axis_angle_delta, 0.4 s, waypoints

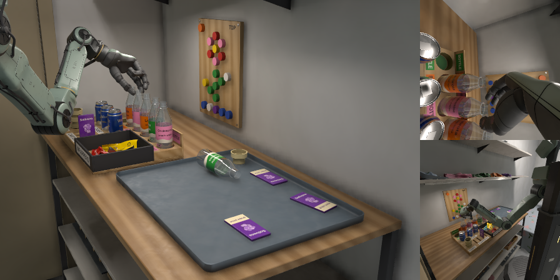R 273 630 191, 61 -25 -75, 42 91 3, 41, tips 19 26 149, 31 86 149, 8 87 150, -13 50 76. Base. Camera 684 -979 523, -9 95 -31, 100 9 0

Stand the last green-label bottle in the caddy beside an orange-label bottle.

position: 3.7 -2.6 3.9; rotation: 0.49 0.83 -0.27 6.8; gripper: 4.5; thumb: 0.0 -0.2 -0.1; index: -0.1 0.2 0.0; middle: 0.0 0.2 0.0; ring: 0.0 -0.2 0.3
base: 0.0 0.0 0.0
